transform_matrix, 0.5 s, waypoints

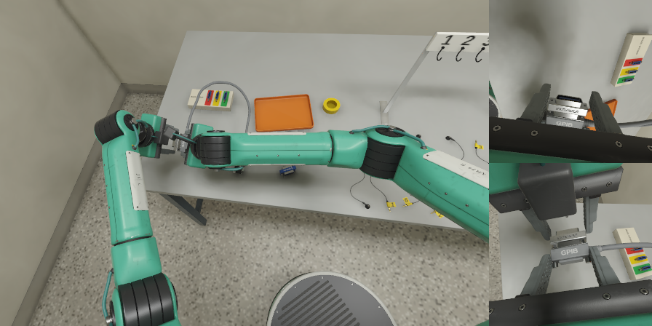R 780 73 162, 71 23 -67, 61 -67 42, 54. L 825 107 152, 18 -39 -90, 62 -67 41, 56. Camera 350 78 792, 40 -16 -90, -54 -84 -9
right matrix: 0.352 0.611 0.709 0.780 0.708 -0.670 0.226 0.073 0.613 0.423 -0.668 0.162; gripper: 0.054
left matrix: 0.764 0.620 0.179 0.825 0.633 -0.666 -0.395 0.107 -0.125 0.415 -0.901 0.152; gripper: 0.056

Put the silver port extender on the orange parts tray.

right matrix: 0.369 0.602 0.708 0.783 0.691 -0.687 0.225 0.057 0.622 0.406 -0.669 0.166; gripper: 0.044
left matrix: 0.764 0.620 0.180 0.816 0.633 -0.666 -0.394 0.123 -0.124 0.415 -0.901 0.190
